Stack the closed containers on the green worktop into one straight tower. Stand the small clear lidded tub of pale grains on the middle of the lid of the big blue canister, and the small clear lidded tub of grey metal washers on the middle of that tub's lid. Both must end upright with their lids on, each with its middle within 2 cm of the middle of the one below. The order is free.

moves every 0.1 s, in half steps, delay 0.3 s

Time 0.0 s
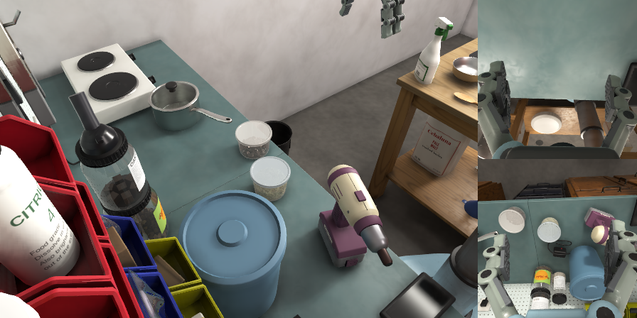C546 R563585425500600500554500416104e607509488 L590656251500600500446500584104e657609293

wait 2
R499502496496502499500
R497508487492504500500
R493516479486506498500
R490520470480508499500 L502498501
R488522461472512496500
R486526455466514495500
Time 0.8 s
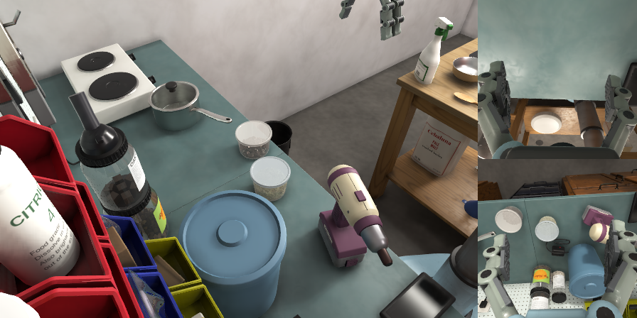C546 R562586422500600495552495415104e605511489 L590656251500600500447500584104e657608293

R483528448462518494500
R481530441458522493500
R476528435453526489500 L500500500
R473526432448530486500
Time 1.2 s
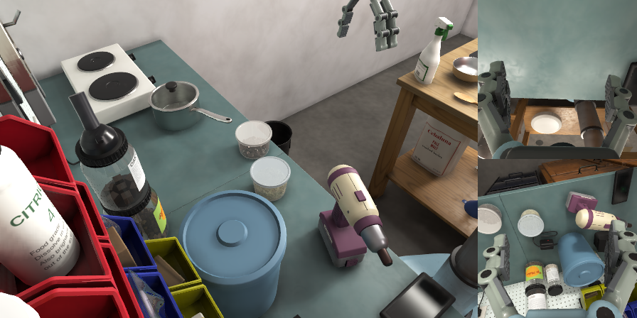C546 R559592413502596473543474414104e601523493 L590656251500600500447500584104e657609293

R469522431444534485500
R467520433443536482500
R462518436442540478500
R456516442441544473500
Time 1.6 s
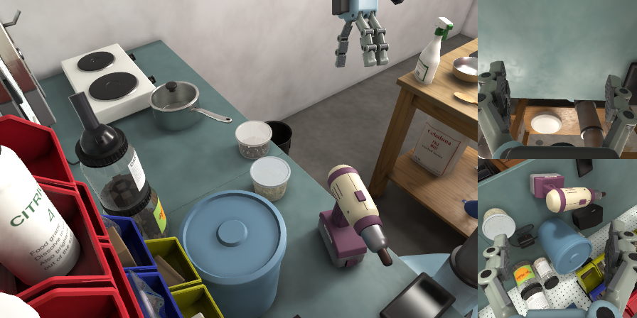C546 R553598400501580441522442422104e598543499 L590656251500600500447500584104e657609293

R450518449440548471500
R447520460438550468500
R445526474439554467500
R445532487440554463500
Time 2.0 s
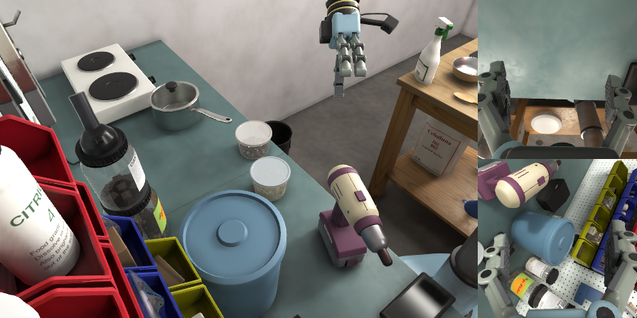C546 R544601388491550414488413451104e599572500 L590656251500600500447500584104e657609293

R448542500440556461500
R449552511443556459500
R455562521445556458500
R463572527448554457500
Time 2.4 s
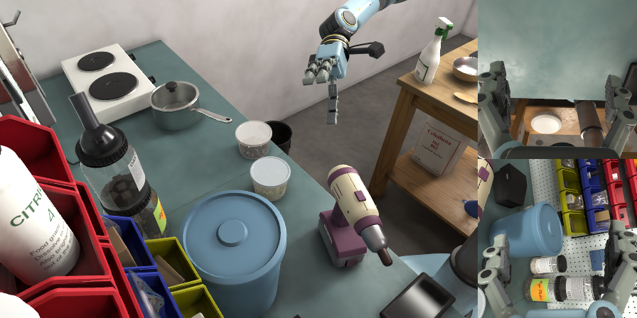C546 R533608384465516408455411502104e608598495 L590656251500600500446500584104e657609293

R476582533450554457500
R486590538453554458500
R496594538457552459500
R506600539459550460500
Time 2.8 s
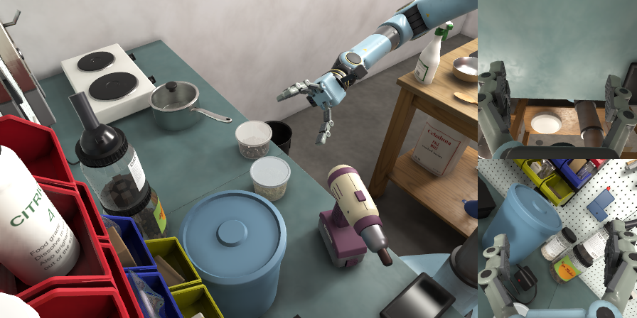C546 R524622389434499425442438552104e622620485 L590656251500600500447500584104e657609293

R515600537463548463500
R523598537468546466500
R527592537471544469500
R530586533474540472500
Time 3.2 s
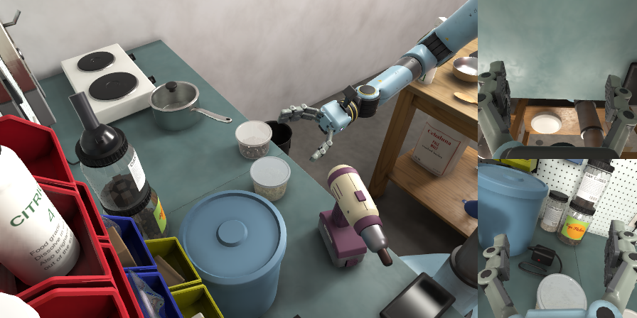C546 R525642397412502453454474585104e639633472 L590656251500600500447500584104e657609293

R534578528478536473500
R533568524482532476500
R530554519484526481500
R525540513489520487500
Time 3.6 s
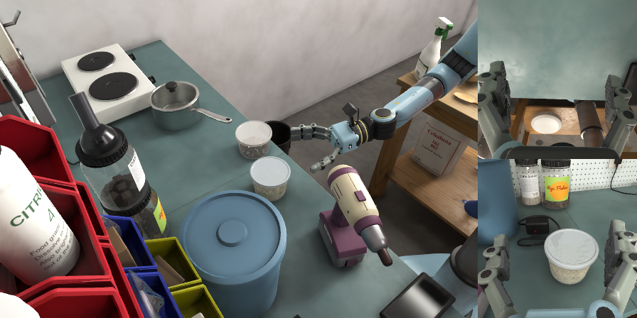C546 R531660403404514478478499597104e651639461 L590656251500600500447500584104e657609293

R518528509494514490500
R511514505497508495500
hold
R500500500
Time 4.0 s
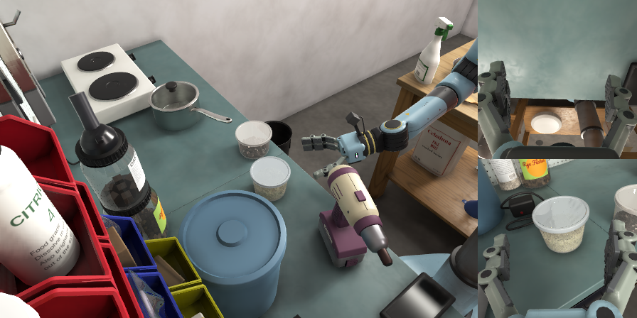C546 R536670406403523491493509599104e657641455 L590656251500600500447500584104e657609293

hold
hold
R492510500
R482522499499500502500
R472536496
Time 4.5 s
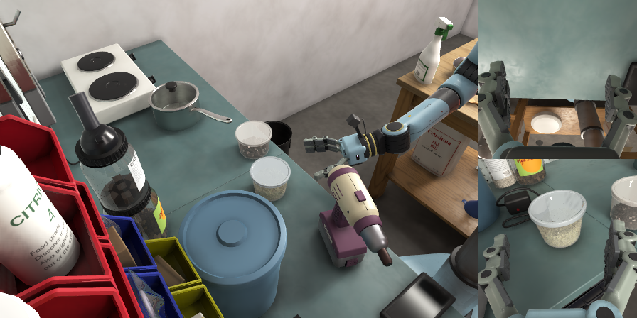C546 R536670406403524492494510599104e657641455 L590656251500600500447500584104e657609293

R464544496499500502500
R454548496499500504500
R443548495
R436538493499500502500
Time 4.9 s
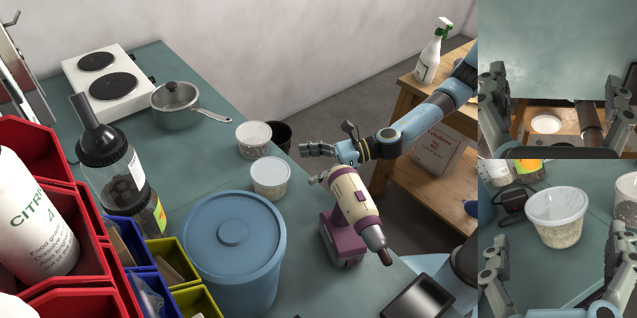C546 R531677406403523492494510599104e652642451 L590656251500600500446500584104e657609293

R433524494
R439510494
R450502494
R463500498
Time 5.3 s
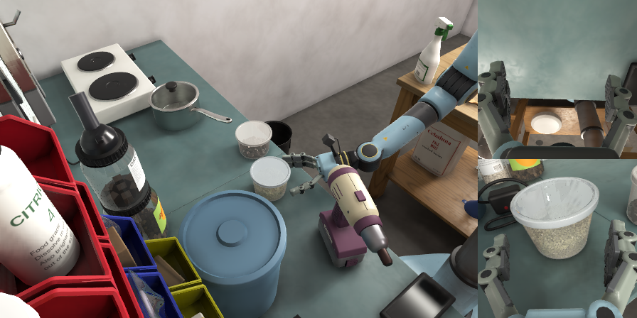C546 R518685405402520492494511599104e639642445 L590656251500600500446500584104e657609293

R475500499
hold
hold
hold
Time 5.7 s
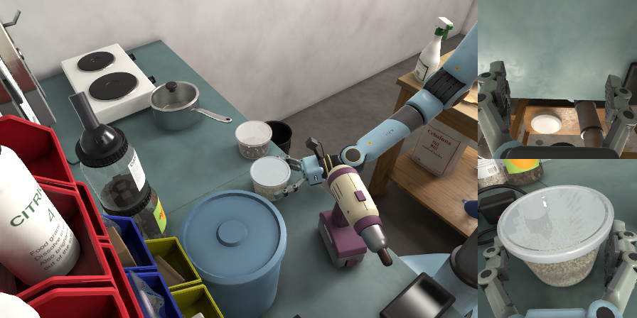C546 R509685404403521492494511599104e631641441 L590656251500600500447500584104e657609293

R500498500
R500498500500500500460
R500498500500500500460
R500500500500500500460
R500500500500500500460
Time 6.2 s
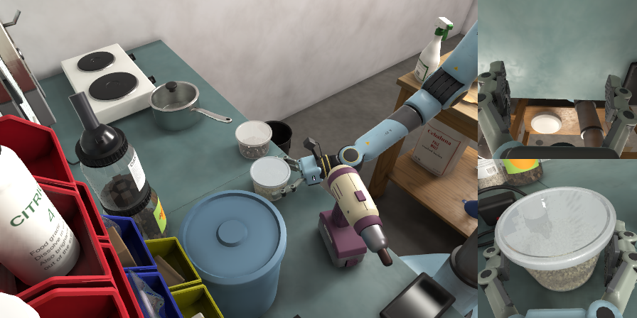C546 R509685404403521492494511599104e630641441 L590656251500600500447500584104e657609293

R500500500500500500490
R500500500500500500490
R500500500500500500490
R500500500500500500490
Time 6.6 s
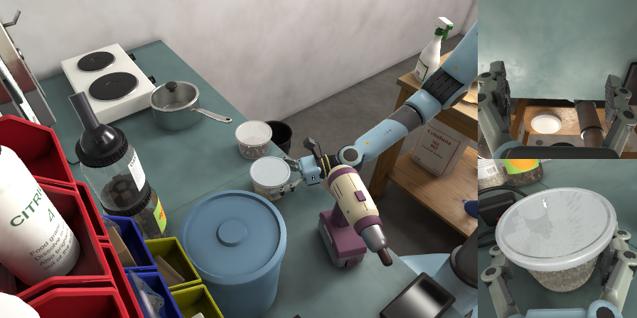C546 R509685404403521492494511599092e630641441 L590656251500600500447500584104e657609293

R500500500500500500490
R502500501500500500490
R502500501500500500490
R502500501500500500490
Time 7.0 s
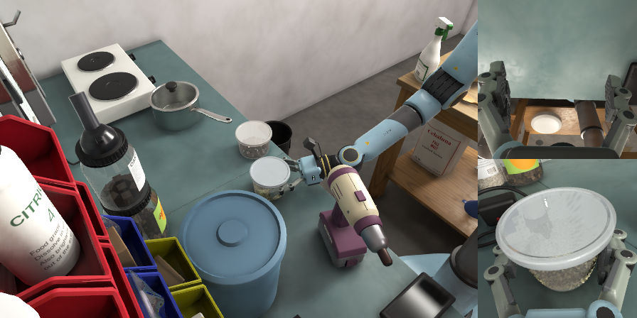C546 R509685404403521492494511599087e630641441 L590656251500600500447500584104e657609293

R500500500500500500490
hold
R499498502
R501488502502500501500
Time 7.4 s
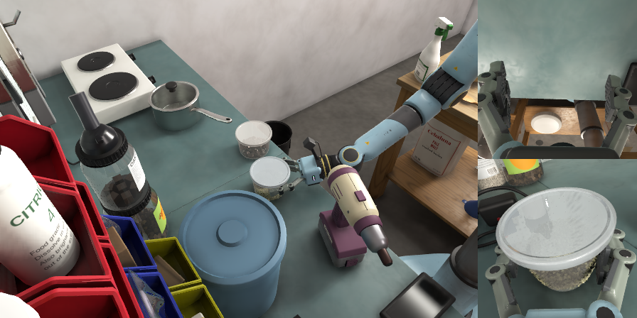C546 R509685404403521492494511599084e630641441 L590656251500600500446500584104e657609293

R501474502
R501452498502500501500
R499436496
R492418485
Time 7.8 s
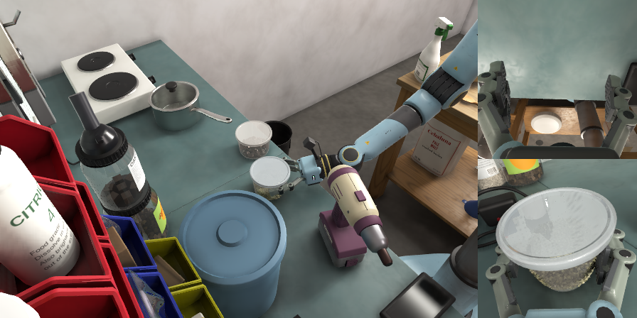C546 R509684404403521492494510599084e631641442 L590656251500600500447500584104e657609293

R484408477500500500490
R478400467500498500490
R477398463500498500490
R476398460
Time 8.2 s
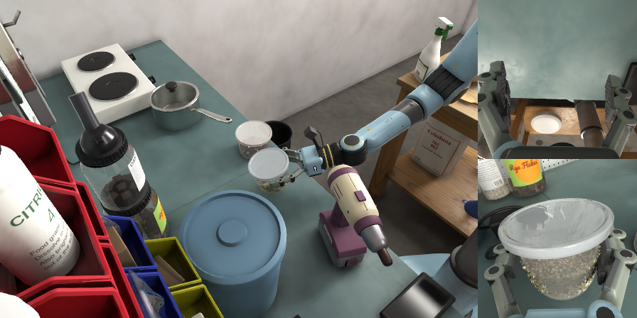C546 R508670402403521492494510599088e632641445 L590656251500600500447500584104e657609293

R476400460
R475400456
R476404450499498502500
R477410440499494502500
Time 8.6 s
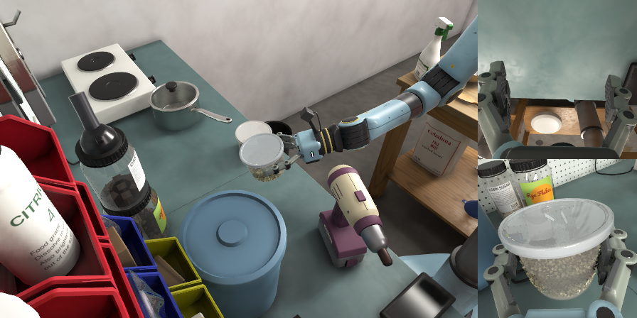C546 R503649395403521492494510599089e626640441 L590656251500600500447500584104e657609293

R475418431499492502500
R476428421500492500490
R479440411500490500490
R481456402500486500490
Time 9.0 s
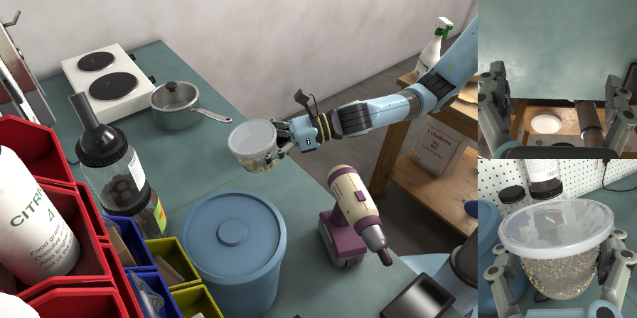C546 R498630384403521489491510599087e618638430 L590656251500600500447500584104e657609293

R483472396500484500490
R484484392498484499500
R487492391498484499500
R488498393500484500500
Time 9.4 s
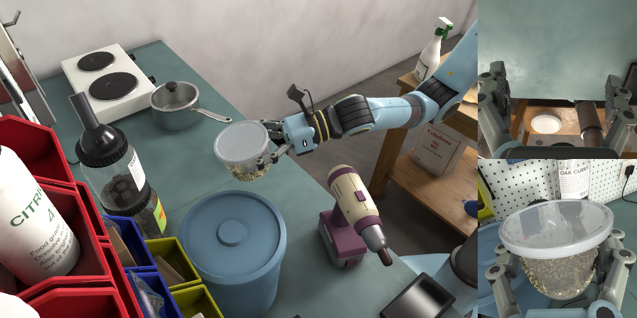C546 R492619365404521482484509598085e611633414 L590656251500600500447500584104e657609293

R490502402500484500500
R493514421500486500500
R496526445500490500500
R500532471
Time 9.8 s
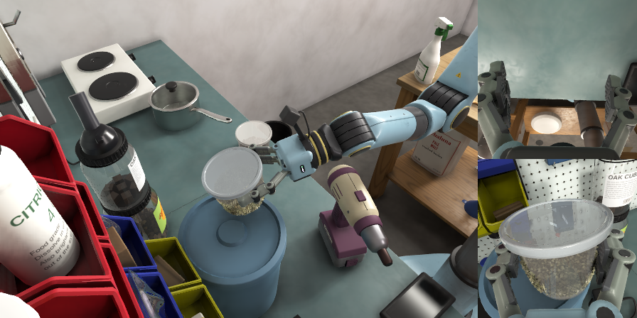C546 R489618342406521472473509596084e607625400 L590656251500600500446500584104e657609293

R501528490
R502518501
hold
R499512502
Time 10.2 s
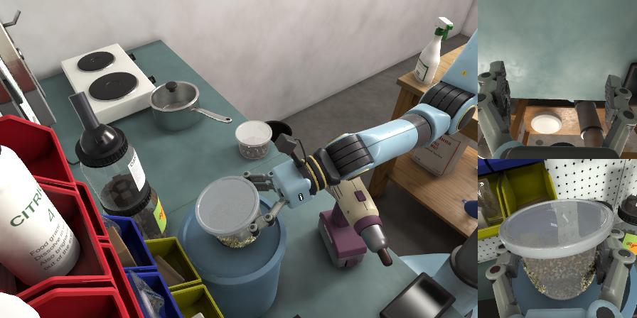C546 R487622332408521467468509594084e606622396 L590656251500600500447500584104e657609293

R499512502501500498500
hold
R499510502
R497508503501500498500
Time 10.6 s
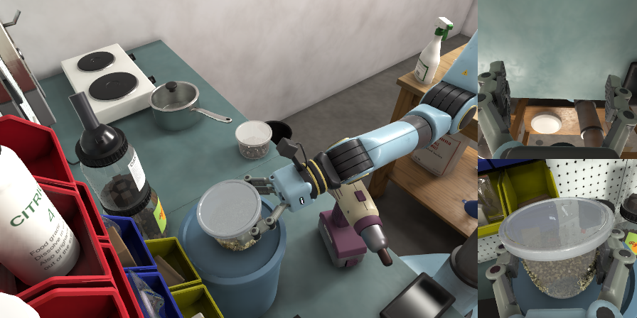C546 R488623332408520466468510594084e606622396 L590656251500600500447500584104e657609293

R495502503499500504500
R491498502497500510500
R489494501494502513500
R491492502494500515500
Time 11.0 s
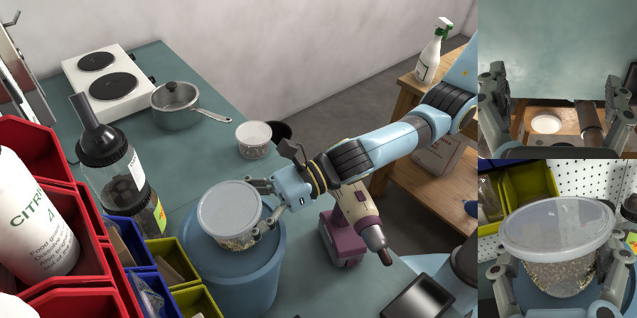C546 R488623332408519466467510594084e606623397 L590656251500600500446500584104e657609293

hold
R502498501
hold
hold
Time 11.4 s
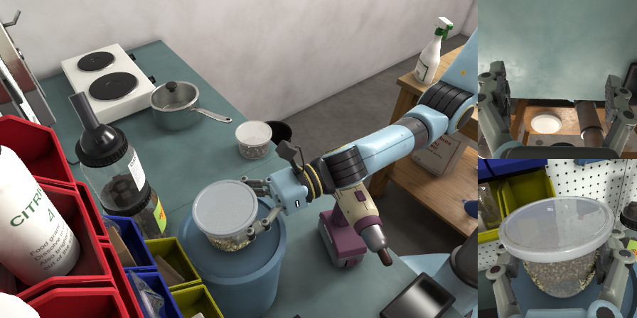C546 R485623332407510465466510594084e605622397 L590656251500600500447500584104e657609293

hold
hold
hold
R502496501
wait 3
R503500503
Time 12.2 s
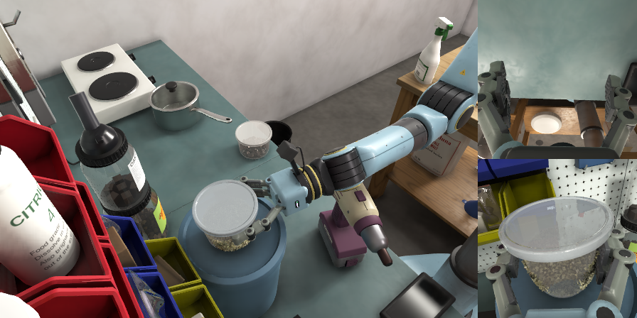C546 R486622332407509465466510594084e605622397 L590656251500600500447500584104e657609293

R505502504
R505506504
R504508501
R502510501
R500510500
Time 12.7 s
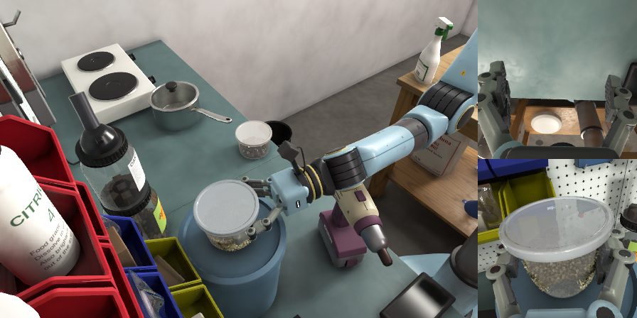C546 R486623332407510465466510594084e606623397 L590656251500600500447500584104e657609293

R500498500
hold
hold
hold
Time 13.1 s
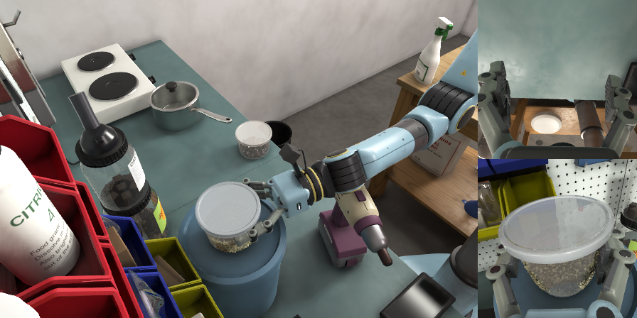C546 R486625332407509465466510594084e606623397 L590656251500600500446500584104e657609293

hold
hold
hold
R502500501
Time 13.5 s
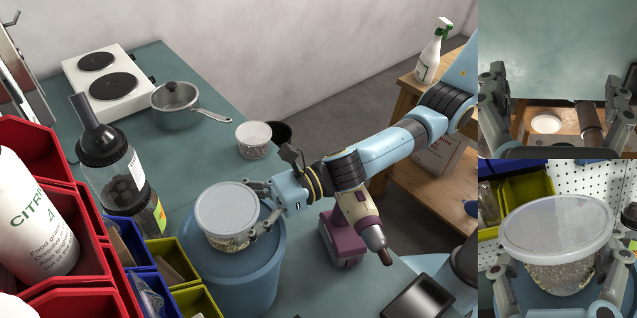C546 R486624332407510465466510594084e606623397 L590656251500600500447500584104e657609293

hold
hold
hold
R500498500500500500519
hold
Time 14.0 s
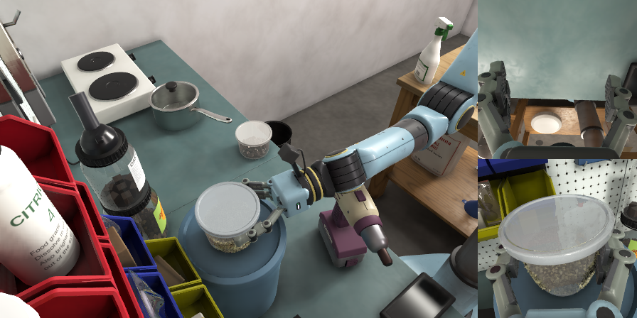C546 R486624332407509465466510594084e606623397 L590656251500600500447500584104e657609293

hold
R501500502
R503500503
R515502506
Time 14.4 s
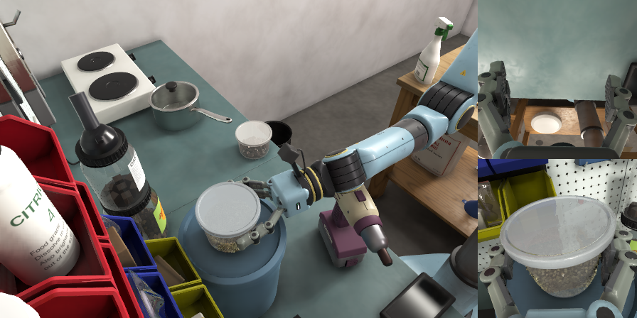C546 R486624332407509465466510594104e606623397 L590656251500600500447500584104e657609293

R530504512499500498500
R550502520499500496500
R563500528502500492500
R570500546505504491500
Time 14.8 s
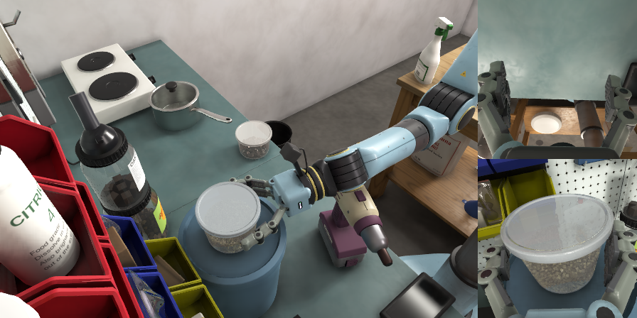C546 R489625333407510465466510594104e608625398 L590656251500600501447500584104e657609293

R569502567505506489500
R546504589503512490500
R516502606502516494500
R499504616502520499500
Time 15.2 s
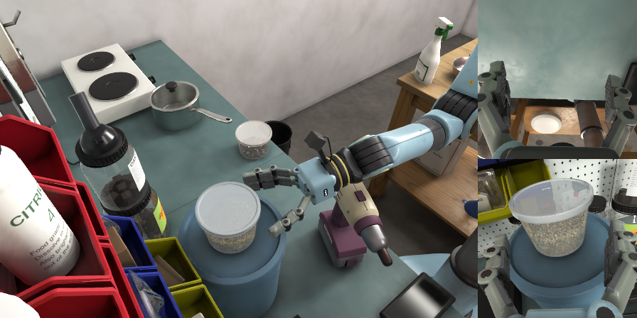C546 R503625342407517467469510594104e621634404 L590656251500600501447500584104e657609293

R499508618502522499500
R503516617501524498500
R510524615501526498500
R513536611501528498500
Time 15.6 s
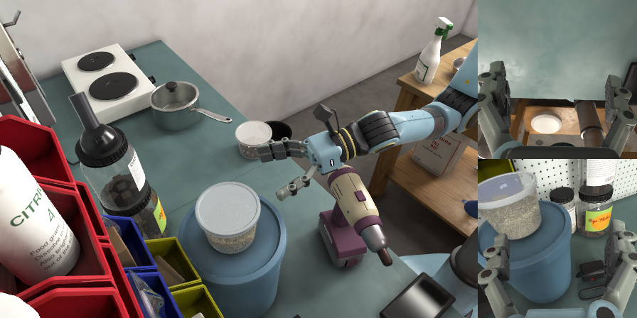C546 R505627364404520479481510598104e625639418 L590656251500600501447500584104e657609293

R516546608500528500500
R518554602502528501500
R521558599502530501500
R523560598501530498500
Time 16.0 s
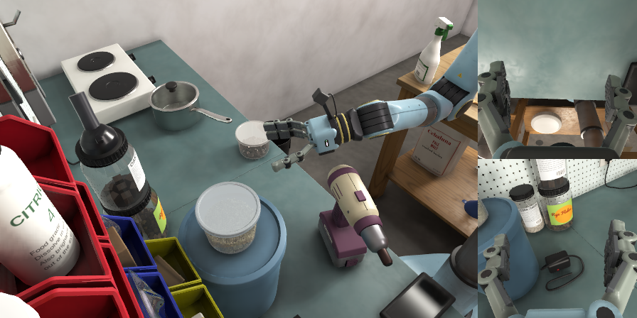C546 R508634387403522496498511599104e629641432 L590656251500600501446500584104e657609293

R525564596501530498500
R526568592502530501500
R527570590502530501500
R528572588500528500500
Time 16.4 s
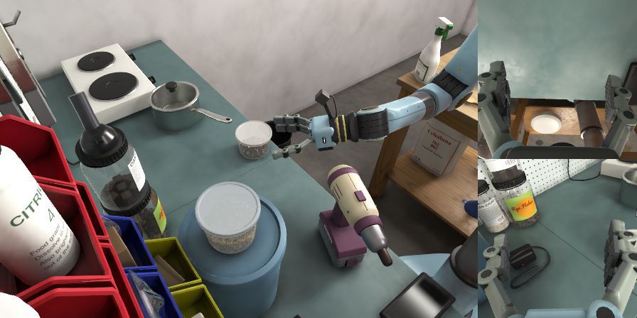C546 R514648409404523517520511597104e634642442 L590656251500600501447500584104e657609293

R529570585500528500500
R527564576500526500500
R522554564502522501500
R518542548502518501500
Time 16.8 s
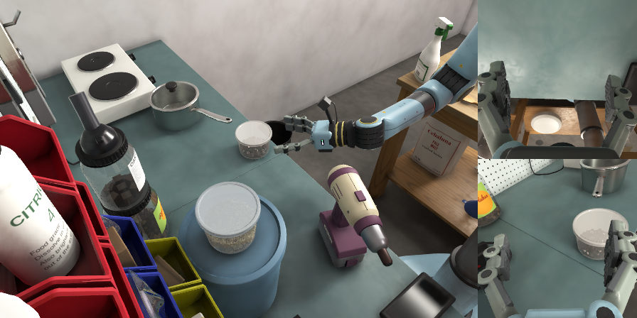C546 R519662424408524533536511593104e639642448 L590656251500600500447500584104e657609293

R513530535501514498500
R507516519
R504506507
hold
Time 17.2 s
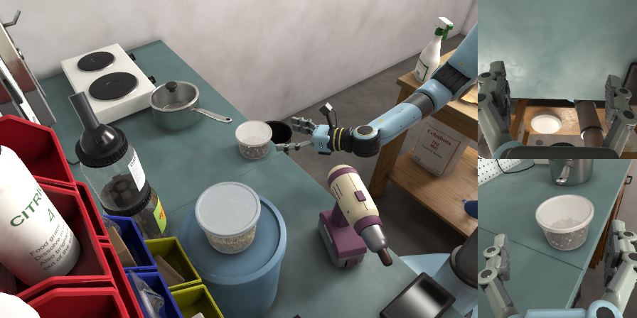C546 R522671434413524544547510587104e639641450 L590656251500600500446500584104e657609293

hold
hold
hold
hold
R498500499
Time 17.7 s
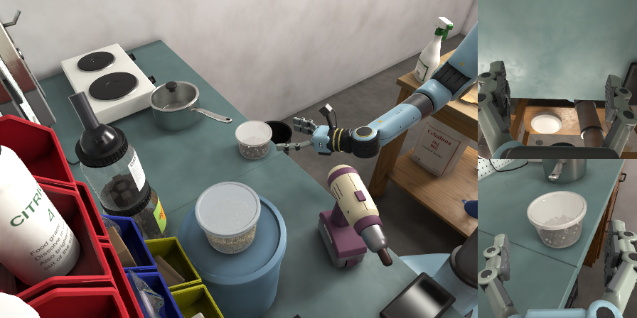C546 R523672435414524545548510587104e639641450 L590656251500600500447500584104e657609293

hold
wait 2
R495510505499500502500
R485524508501502502500
R476536512501502502500
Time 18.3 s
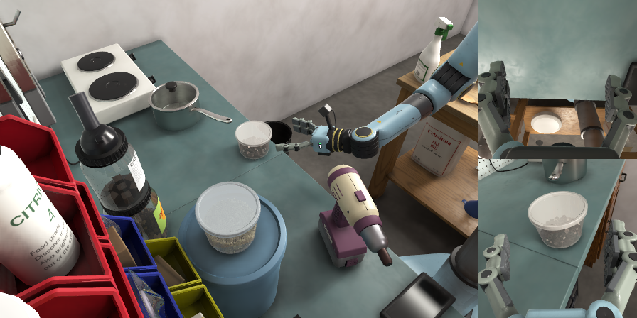C546 R522672435414524545548510587104e639641450 L590656251500600500447500584104e657609293

R469544514501502502500
R460552518501500502500
R452552524501500502500
R445538528
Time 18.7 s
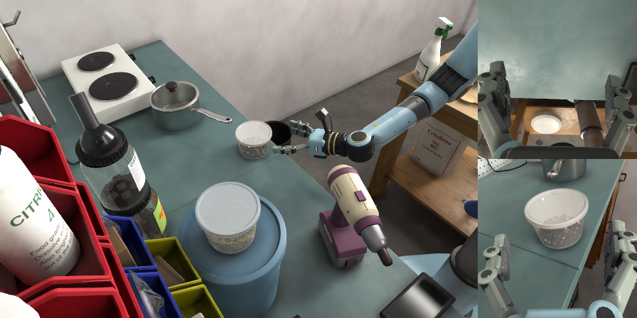C546 R519678437414523546549510587104e634641447 L590656251500600500447500584104e657609293

R442522530500502500500
R446508529
R456502525
R468498518
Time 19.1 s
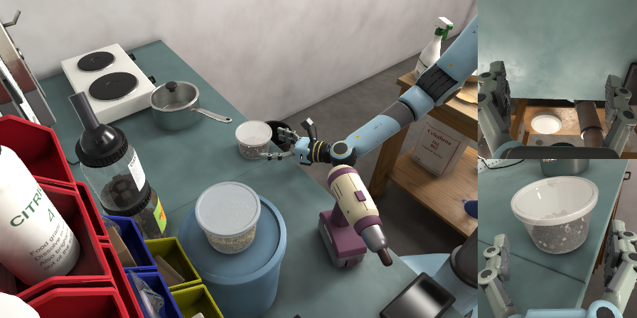C546 R508687442414520547549510586104e622639442 L590656251500600500447500584104e657609293

R478498513
R488500505
hold
hold
